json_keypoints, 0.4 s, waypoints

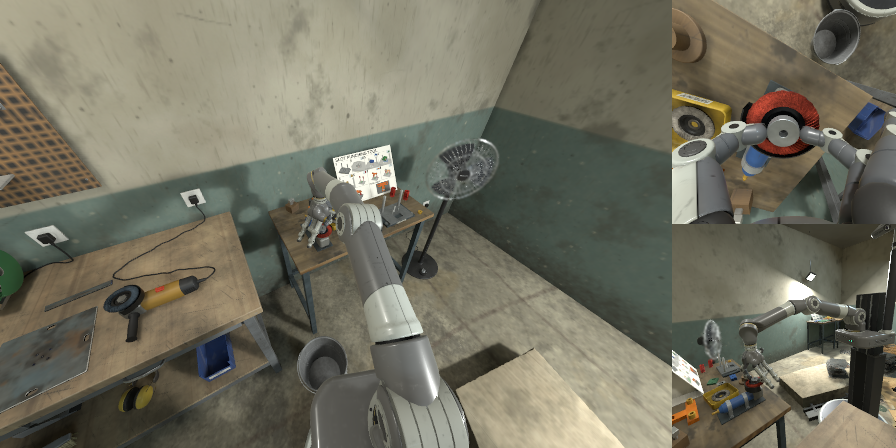R 813 97 116, 0 0 -100, -71 71 0, 39, tips 0 -33 158, 30 125 157, 0 30 160, -30 125 157. Base. Head -8 43. Camera 23 145 875, 73 -11 -68, -15 -99 0
{"arm": {"points": [813.2, 96.1, 236.1, 834.2, 75.6, 116.0, 792.2, 117.5, 116.1], "thumb": [0.0, -33.0, 158.0], "index": [30.3, 124.7, 156.8], "middle": [0.0, 29.7, 159.9], "ring": [-30.3, 124.9, 156.9]}, "base": [0.0, 0.0, 0.000], "head": [-0.148, 0.742]}

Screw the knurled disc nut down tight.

{"arm": {"points": [813.1, 96.2, 236.0, 827.8, 82.6, 115.9, 798.4, 110.4, 116.0], "thumb": [0.0, -27.8, 157.8], "index": [30.3, 124.5, 157.1], "middle": [0.0, 23.2, 158.5], "ring": [-30.3, 124.5, 156.8]}, "head": [-0.146, 0.742]}
